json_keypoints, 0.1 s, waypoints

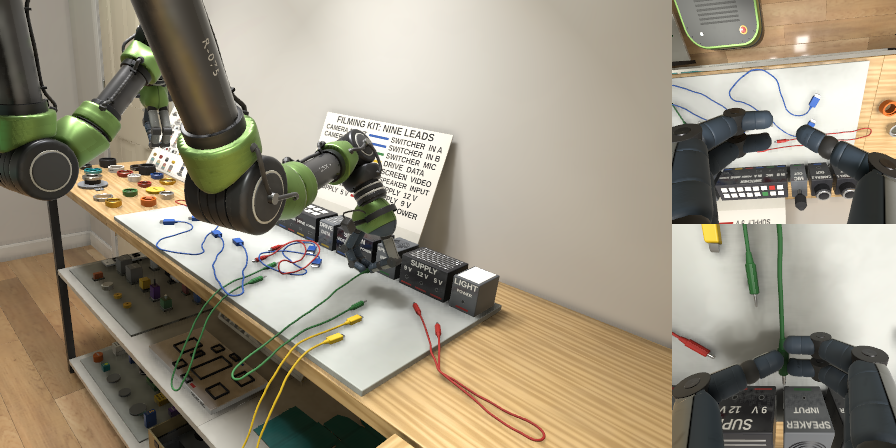R 568 -123 55, 0 0 -100, -11 99 0, 0, tips 0 -9 126, 12 8 130, -12 9 130. L 370 370 230, 0 0 -100, 18 98 0, 20, tips 0 19 130, 12 -18 131, -12 -18 131. Base. Camera -97 -672 447, 68 66 -33, 71 -70 7
{"right": {"points": [567.6, -123.6, 174.7, 568.8, -133.5, 54.7, 566.6, -113.3, 54.7], "thumb": [0.0, -9.0, 125.6], "index": [11.5, 8.5, 130.3], "middle": [-11.5, 8.5, 129.6]}, "left": {"points": [370.9, 370.2, 350.1, 374.0, 390.0, 230.0, 366.9, 350.2, 230.1], "thumb": [0.0, 19.5, 129.6], "index": [11.5, -18.1, 130.6], "middle": [-11.5, -18.1, 130.6]}, "base": [0.0, 0.0, 0.000]}

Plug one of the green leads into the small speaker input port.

{"right": {"points": [576.7, -101.6, 169.8, 577.7, -111.9, 49.9, 575.4, -92.1, 49.8], "thumb": [0.0, 2.7, 117.5], "index": [11.5, -3.8, 122.9], "middle": [-11.5, -2.4, 123.1]}, "left": {"points": [370.9, 370.2, 350.0, 374.1, 390.1, 230.0, 366.9, 350.1, 230.0], "thumb": [0.0, 19.6, 129.1], "index": [11.5, -18.2, 130.1], "middle": [-11.5, -18.2, 130.1]}, "base": [0.2, 0.4, 0.000]}
